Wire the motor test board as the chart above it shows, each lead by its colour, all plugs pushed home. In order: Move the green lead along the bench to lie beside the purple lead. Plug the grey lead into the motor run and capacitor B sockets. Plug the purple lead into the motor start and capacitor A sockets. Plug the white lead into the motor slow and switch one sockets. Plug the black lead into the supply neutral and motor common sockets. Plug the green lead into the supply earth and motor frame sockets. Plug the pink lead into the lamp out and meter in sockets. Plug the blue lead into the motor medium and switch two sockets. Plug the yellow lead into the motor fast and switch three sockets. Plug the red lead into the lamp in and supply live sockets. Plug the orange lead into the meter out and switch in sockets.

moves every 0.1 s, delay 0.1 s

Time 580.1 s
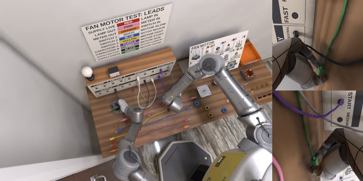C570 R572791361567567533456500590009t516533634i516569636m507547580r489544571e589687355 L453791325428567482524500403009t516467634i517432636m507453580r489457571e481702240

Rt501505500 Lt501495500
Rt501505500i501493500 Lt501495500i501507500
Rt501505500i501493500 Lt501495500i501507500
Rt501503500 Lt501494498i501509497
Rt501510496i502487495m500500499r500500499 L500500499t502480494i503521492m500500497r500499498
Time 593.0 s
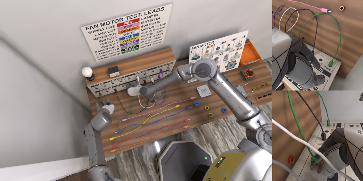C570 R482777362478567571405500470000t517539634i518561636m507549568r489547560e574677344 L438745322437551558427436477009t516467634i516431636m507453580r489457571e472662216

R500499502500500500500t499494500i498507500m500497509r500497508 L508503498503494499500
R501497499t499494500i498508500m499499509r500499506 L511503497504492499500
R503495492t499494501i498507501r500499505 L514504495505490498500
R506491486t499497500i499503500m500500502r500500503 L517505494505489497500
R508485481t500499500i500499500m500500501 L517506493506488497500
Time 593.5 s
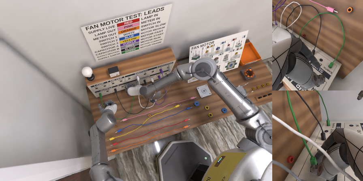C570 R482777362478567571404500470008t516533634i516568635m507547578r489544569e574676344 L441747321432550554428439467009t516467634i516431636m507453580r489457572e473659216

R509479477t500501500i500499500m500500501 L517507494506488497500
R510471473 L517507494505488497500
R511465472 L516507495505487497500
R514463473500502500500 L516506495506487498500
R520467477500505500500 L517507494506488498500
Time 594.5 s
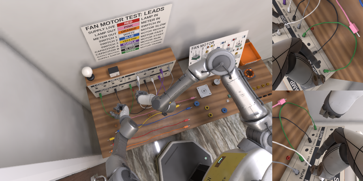C570 R503753341491568573401499488009t516532634i516569636m507547580r489544571e581653341 L457756313418550527450459424009t516467634i516431636m507453580r489457572e481652225

R549501502501520499500 L514511495506488497500e493520502
R549501502501520499500 L514511495506487498500e492523502
R549501502500520499500 L513510495506487498500e491525501
R549502502500520499500 L513510496506488498500e491527501
R548503503501520499500 L513511496506488498500e491529500
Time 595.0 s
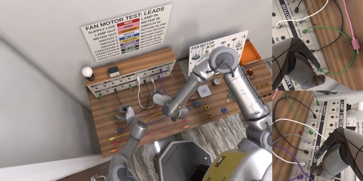C570 R530754342517568572403500523009t516532634i516569636m507547580r489544571e584652343 L464763310416553512468471410009t516467634i516431636m507453580r489457572e477662226

R548507503501520499500 L512511496506488498500e492531500
R547511502501520499500 L512511495506488497500e494530501
R547514503501520499500 L511511496506488497500e499525507
R547516503500519499500 L510511497505488498500e501520509
R547517503500519499500 L508511498505487498500e502520510
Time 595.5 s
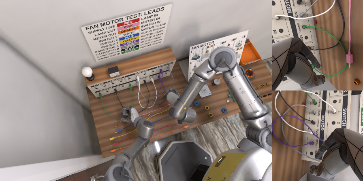C570 R557758343541568561417500556009t516532634i516569636m507547580r489544571e586658347 L470769308418558499489483402009t516467634i516431636m507453580r489457572e473676227

R547518503501520499500 L506512499506487498500e502520509
R546518503501520499500 L503513499506488498500e503520509
R544519503500520499500 L501513499506488498500
R539521503500520499500 L501513499506488497500
R530524503501518499500 L501512500505489498500
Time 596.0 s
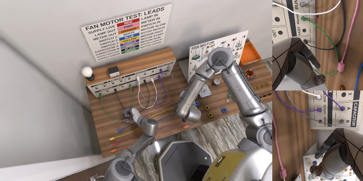C570 R583768343560567543442500582009t516532634i516569636m507547580r489544571e592670354 L472777307423563486512493401009t516467634i516431636m507453580r489457572e475687231

R519526502501517500500 L500510500504491498500
R510525501500514500500 L499507500503493498500
R504519500500510500500 L500504499503495499500
R501512499500506500500 L501503498502497500500
hold
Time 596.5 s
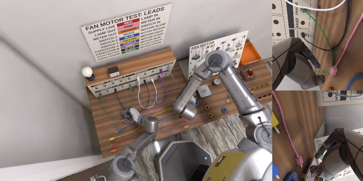C570 R593781344570567524468500595009t516532634i516569636m507547580r489544571e595684357 L472782307429567479528499404009t516467634i516431636m507453580r489457572e476694233

L500499499
R501499498500500500500
hold
R500499499
hold
R499499499 L500499499
hold
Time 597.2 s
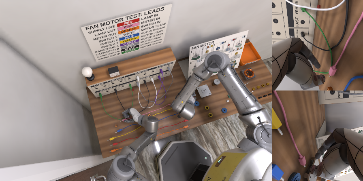C570 R593783344571567523470500595009t516532634i516569636m507547580r489544571e595685357 L473783307429567478529500404009t516467634i516431636m507453580r489457572e476695233

hold
L500499499
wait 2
L500502497
R500500498 L500505495
R500502498500501500500 L500508495e501505501
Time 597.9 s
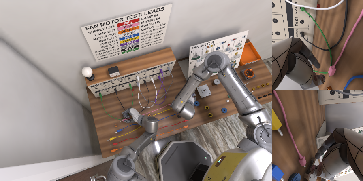C570 R592783344571567523470500595009t516532634i516569636m507547580r489544571e595685357 L472784306429567478529500404009t516467634i516431636m507453580r489457572e476695233

R501503498500502500500 L500509496
R501505498500502500500 L501510498
R500505498500502500500 L501509498500499500500
R500505498 L501507498
R501505498500501500500 L501504498
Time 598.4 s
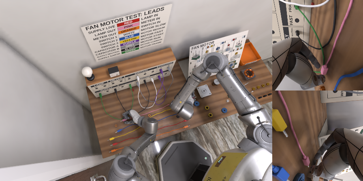C570 R592785343572567520473500596009t516532634i516569636m507547580r489544571e594688357 L472789305429567478530500404009t516467634i516431636m507453580r489457572e476699233

R501506498 L502501496501499500500
R501506499 L502500493500498500500
R500505499 L502500492500497500500
R500505499 L503500493500497500500
R500505499 L502500496500496500500
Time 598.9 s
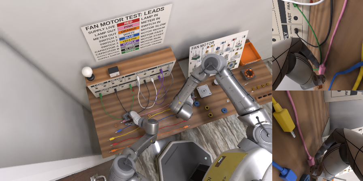C570 R592789343572567520474500596009t516532634i516569636m507547580r489544571e593691357 L473790303430567476533500406009t516467634i516431636m507453580r489457572e476700233

R501505499 L500501500500496500500
R501503499 L500502501
R500502499 L500503500
hold
hold
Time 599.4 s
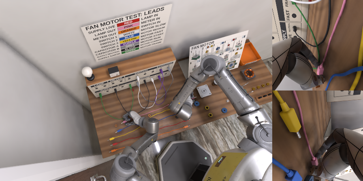C570 R592791343572567520474500596009t516532634i516569636m507547580r489544571e593693357 L473791303431567473537500407009t516467634i516431636m507453580r489457572e477702234

hold
Rt500501500i500497500 Li500502500
Rt501504500i501494500 Lt501496500i501505500
Rt501505500i501493500 Li501506500
Rt501505500i501492499 Lt501496500i501507500
Rt501504500i502490499 L500500499t501496500i501507499
Rt500504500i501491499 Li501508499
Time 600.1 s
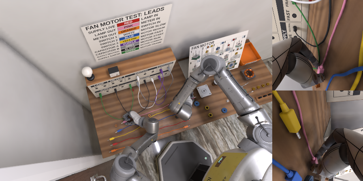C570 R592791343572567520473500596003t516537634i516566637m507547580r489544571e593693357 L473791303431567473536500407003t516464634i517435636m507453580r489457572e477702234

Rt500503499i501492498 Li501506498
Rt501515495i503482493m500500498r500500498 Lt501486495i503517494m500500497r500500498
Rt503525489i506472487m500500496r500500497 Lt503476490i505526488r500500497
Rt503529487i506469485r500500497 Lt503471487i506529486m500500496r500500497
Rt503529487i506468485m500500497r500500497 Lt503472488i506530486m500500496r500500497
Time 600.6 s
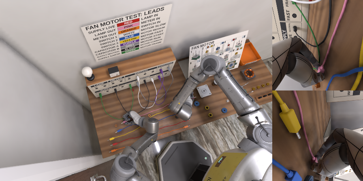C570 R592791343572567520473500596000t517539634i517562636m507547578r489544569e593693357 L473791303431567473537500407000t517462634i517438636m507453578r489457570e477702234

Rt503528488m500500497r500500497 Lt503473488r500500497
Rt503528488m500500497r500500497 Lt503473488m500500497r500500497
R501498498500499501500t503528488m500500497r500500497 L501496499t503473488m500500497r500500497e501495503
R501495498500497501500t503528488m500500497r500501497 L502491499t503473488i506530485m500500497r500499497
R500490498500495500500t503527489i506470486m500500497r500501497 L502482500t502478491i505525489m500500497r500499497
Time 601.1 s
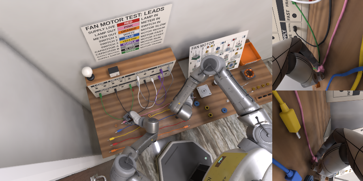C570 R592791343571567520473500596000t517540634i517562636m507547573r489544565e593692357 L473791303431567473537500407000t517461634i517438636m507453573r489457565e477701234

R499485497500493499500t502519493i504478491m500500497r500501497 L503475500499502501500t501486495i503517494m500500497r500499497
R497480496500490500500t501513496i503484494m500500497 L502472499498505501500t501488496i503515495m500500497
R495476496500487500500t501513496m500501497r500501498 L501472499496508502500t501487496m500499498r500499498e496474496
R491473495501486500500t502513496i494484494r500502499 L499473500495512503500t501487496m500499498r500498499e497471495
R487473494501486500500i499485494 L498475500493515503500t501486496i501514495m500499499
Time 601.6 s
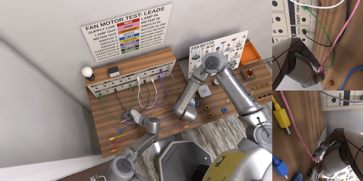C570 R591782343567567532457500590000t517538634i520562636m507548568r489545561e592684356 L474778303428565476529498404001t516462634i518439636m507453569r489455561e475691233

R483473493500486499500 L497477499492516503500t501485495i501515494
R480472493500486500500 L496477499492516503500t502485495
R478471493500486500500 L496477500493516503500t502481494i503518493
R478471492500486500500 L497476500493516503500t503478492i504521491
R476472493500486500500t503516494i503484494 L497477500492517503500t503476491i505523490e500473487
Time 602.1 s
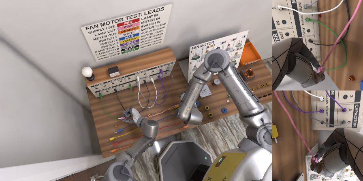C570 R580767340556567549435500576001t516538634i517562636m507549567r489547560e587670351 L472765304419557491501485401001t516463634i517439636m507452568r489453560e473676227

R475474495500486500500t503515495i502485495 L496478501492517503500t503473489i505526488e501473487
R474477497501486500500t503518494i503483494 L494480504493517503500t504471487i506529486e501478488
R472480499500486500500t504521493i504479492 L492482508493516503500t504471487
R470483501500486500500t504523491i504476490 L491486511492516503500t504471487
R468485502500486501500t504526490i504473488 L490487513492517503500t504472488e498495491
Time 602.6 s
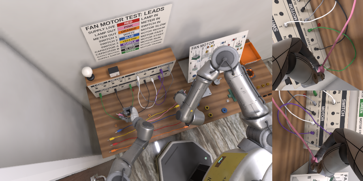C570 R565754339541567562417500555000t517539634i518562636m507549567r489547560e588655346 L468754308415551510471470409000t517461634i517439636m507452568r489453560e474662220

R468486503500486501500t505528488i503470485 L489487515493517503500t504472488e497498491
R467486503500486501500t505529487i501468484 L489488514493517503500t504472488e502493498
R468487503500485501500t505529487i504469485 L489488514493517503500t504471488e506487503
R468488504500485501500 L490487515493517503500t504471488e508486506
R468489503499486501500 L489488515493516503500t504472488
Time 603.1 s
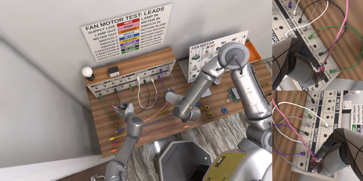C570 R546747342523566571405500531000t517539634i518562636m507549567r489547560e591646343 L462748317418548530447455428000t517461634i517439636m507452568r489453560e475656217

R467492501499486500500 L488490514492516503500t504471487
R466495500500485501500 L487494514492517503500t504471487
R465497499500485501500 L486498514493517503500t504471487
R465500498499485501500 L485502514493516503500t504472488
R465502497499485501500 L484505514493515503500t504472488
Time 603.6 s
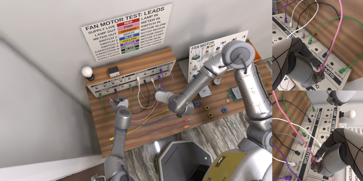C570 R526743343504566575400500505000t517540634i518562636m507549567r489547560e592643342 L456744326427549548432442455000t517461634i517439636m507452568r489453560e480650223

R466503496499486501500 L485507518494513503500t503473489i505527487
R467502496499486501500 L487509521495510502500t503476490i505525489
R471502497500487501500 L489510523497506501500t502484494i503517493m500499499r500500499
R477502498500490500500 L491510524499503501500t502487496i502514495
R483501498499492500500 L494508519t502484495i503516494
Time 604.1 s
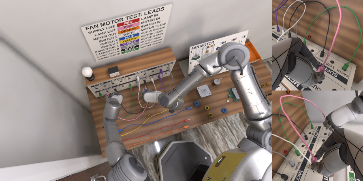C570 R506744342484566573402500479000t517540634i518562636m507549567r489547560e589645342 L448749338437551558427436477001t517462634i517439636m507451568r489453560e486656236

R489501498499495501500 L497505512t502481493i503520492
R496500498499497501500 L499502505t503480493
Rt506523491i504475489 Lt502486495i502513495
R501499499t505515495i502483494 Lt502486495m500501501r500500501
Rt505514496i502485495 Lt502486495
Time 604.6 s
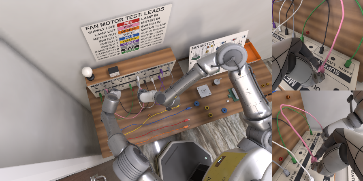C570 R500745342478567571404500470000t517539634i517562636m507549567r489547560e588646342 L446752345437551558427435478001t516462634i517439636m507451567r489453559e488663242

Rt505514495 Lt502487496i502514495
Rt505514495
Rt505514495
Rt505514495
Rt505514495
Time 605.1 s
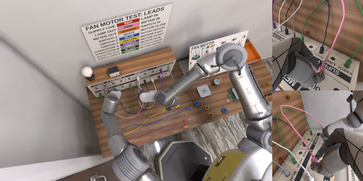C570 R500745342478567571404499470000t517539634i517563637m507549567r489547560e588646342 L446752344437551558427435478001t516462634i517438636m507452568r489453560e488663242

Rt505514495
Rt505514495
Rt505514495
Rt505514496 L500499499
Rt505514496 L499500501
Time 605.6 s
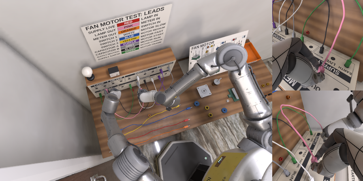C570 R500745342478567571404499470000t517539634i517563637m507549567r489547560e588646342 L446752344437551558427435478001t516462634i517438636m507452568r489453560e488663242

Rt505514496 L499500503
R501500499t505514495 L499500504e500513505
Rt505514495 L499499504e499513503
R501499499t505514495 L499499503
Rt505514495 L500499502
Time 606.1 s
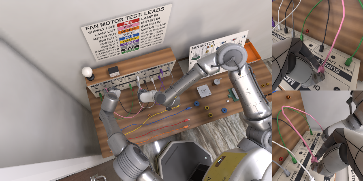C570 R501745342478567571404499470000t517539634i517563637m507549567r489547560e588646342 L445752347437551558427435478001t516462634i517438636m507452568r489453560e488665243

Rt505514496
Rt505514496
Rt505514496 L500499499
Rt505514495
Rt505514495 Lt502485495i502515495
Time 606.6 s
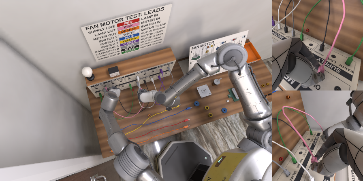C570 R501745342478567571404499470000t517539634i517563637m507549567r489547560e588646342 L445752347437551558427435478001t516462634i517438636m507452568r489453560e488666244

Rt505514495 Lt502482493i503518493
Rt505514496i503484494 Lt503479492i504521491
Rt505513496 Lt503480493i504520492
Rt505514495 Lt502487496i502514495m500500499
Rt505514495
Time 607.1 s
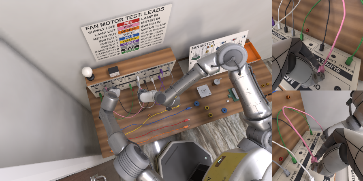C570 R501745342478567571404499470001t517539634i517562636m507549567r489547560e588646342 L445752348437551558427435478000t517462634i519438636m507452568r489453560e488666244

Rt505514495
Rt505514496 L500499500
Rt505514496 L499499503
Rt505514496 L499499506t503485495m500500501
Rt506515495 L498499507t503482494i503517494
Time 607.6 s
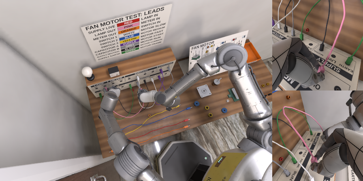C570 R501745342478567571404499470001t517539634i518562636m507549567r489547560e588646342 L445753348437551558427435478001t516462634i517438636m507452567r489453560e489667245

Rt506515495 L498499507t503479492i503520492
Rt506515495 L498499507t503477491i504523491
Rt506514495 L498499507t504475490i505525489
Rt506514495 Lt504473488i505528487
Rt506514496 L499500503t504473489
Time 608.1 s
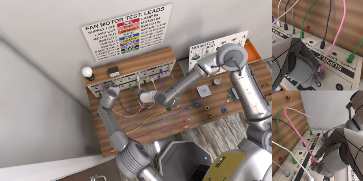C570 R501745342478567571404499470000t517539634i518562636m507549567r489547560e588646342 L444752351437551558427435478000t517461633i519438636m507452568r489453560e489670247

Rt506514496 Lt504473489i505528487
Rt506514496 Lt504473489
Rt506515495 Lt504476490i504525488
Rt506515495 L499500502t502489496i502512496e498511502
Rt506514495 L500499502t500499500i501500500e497510499
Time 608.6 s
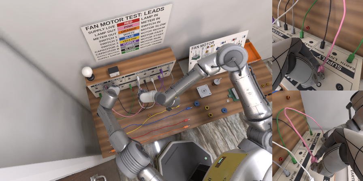C570 R501745342478567571404499470001t517539634i518562636m507549567r489547560e588646342 L444752351437551558427435478000t517461634i517439636m507452568r489453560e489671247

Rt506514495 L500499501t500501500i501499500e498508500
Rt506514496 L500498500i500499500e498508501
Rt506514496 L503497496i500499500e497503497
Rt506514496 L505496493t500501500i500499500e497499496
Rt506515495 L508493487t499505500i499494500m500501502r500501502e494493491
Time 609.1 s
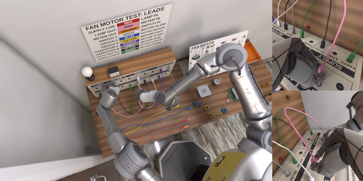C570 R500745342478567571404499470001t517539634i518562636m507549567r489547560e588646342 L444752351437551558427435478004t516463634i518436636m507452568r489453560e488671245

Rt507515495i502485495 L509489481t499506500i499495499m500500504r500502505e492487486
Rt507515495 L507483475m500501504r500503507e490482480
Rt507514495 L503478470t500501500m499501508r500502507e490478475
R497499498t506514495 L497472465t500499500i499500500r500501505e491474471
R492500497t506514495 L491469462m499500505r500500503e492474468
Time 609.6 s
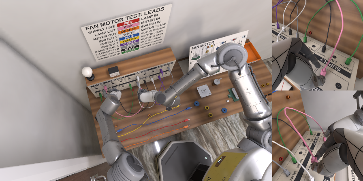C570 R501745342478567571404499470000t517539634i517563636m507549567r489547560e588646342 L447745340437550559427435477011t515469634i517431635m507453573r489457568e483659234

R481500496t506513496 L487467461r500500502e492477466
R470500494t506513496 L486467461m500500502e492482464
R460500492t506514495i502483494 L487469463i500501500m500500502e492487465
R452500491t507517494i503480493 L488472467e492492467
R450500492t507520492i504478491 L491477475e493497475
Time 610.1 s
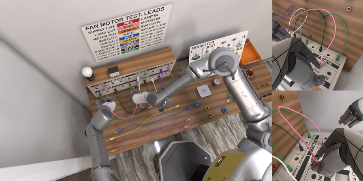C570 R487746340478567571404500471000t517539634i517563636m507549567r489547560e579648336 L440728320437550559427435477010t516468634i516431636m507453579r489457571e478646213

R452501493t507523491i505475489 L494484483e494502483
R459503500t507526489i505472487 L498492491
R467506508500500501500t508529488i506470486 L500497497
R477508517t508529487
R486509522t508529487 L502498501500499500500
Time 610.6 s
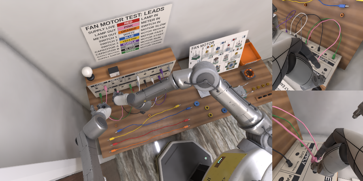C570 R463748339479567571404500471000t517539634i518562636m507549567r489547560e562656325 L437721312437551559427436478010t516468634i517431636m507453580r489457571e476644204

R493508520t508529487
R497505514t508529487 L502499499500500500500
R500503508t507524490i505474489 L502499499
Rt507516494i503482493
Rt506513496i502485495
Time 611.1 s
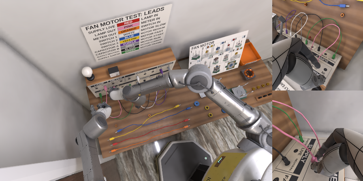C570 R457752348478567571404500471000t517540634i517562636m507549567r489547560e560662326 L437721312437551558427436477010t516468634i517431636m507453580r489457571e476644204

Rt506513496
Rt507514496
Rt507514495
R503499500t507514495 L502499500
Rt507514495 L503499501
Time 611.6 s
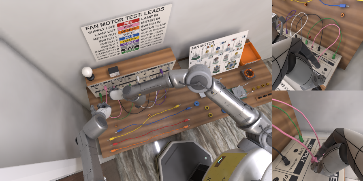C570 R457752348478567571404500471000t517539634i517563636m507549567r489547560e560662326 L437721312437551558427436477010t516468634i517431636m507453580r489457571e476644204

R503499500t507513496
Rt507513496
Rt507513496
Rt507514496
R502499500t507514496
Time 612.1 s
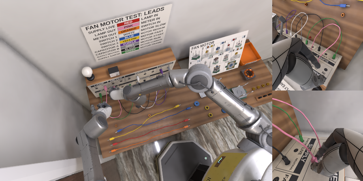C570 R458752348478567571404500471000t517539634i517563636m507549567r489547560e561662326 L437721312437551558427436477010t516468634i517431636m507453580r489457571e476644204

R501498501t507514495
R500498503t507514495
R500499504t507514495
R500499504t507513496
R500499505t507513496
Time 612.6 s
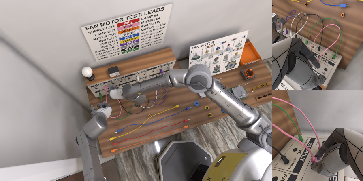C570 R457751350478567571404500471000t517539634i517563637m507549567r489547560e560663326 L437721312437551558427436477010t516468634i517431636m507453580r489457571e476644204

R501499504t507513496
R502499502t507513496
Rt507513496
Rt507513496
Rt507513496
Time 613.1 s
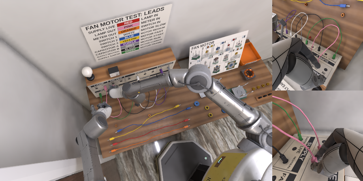C570 R457751351478567571404500471000t517539634i517563637m507549567r489547560e560663326 L437721312437551558427436477010t516468634i517431636m507453580r489457571e476644204

Rt507514495i503483494
R502500502t507518494i504480492
R501500505t507520493i504477491
R500499508t507523491i504474489
R499499509t508526489i505472487
R500500509t508528488i506470486
